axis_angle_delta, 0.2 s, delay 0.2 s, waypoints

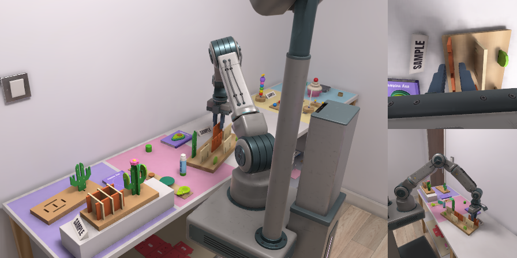R 454 -425 67, 0 0 -100, -99 -12 0, 22. Base. Camera -350 940 831, 51 -74 -45, -82 -58 2

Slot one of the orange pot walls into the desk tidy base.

position: 0.0 0.0 0.1; rotation: -0.19 0.32 -0.93 0.9; gripper: 0.0
base: 0.0 0.0 0.0
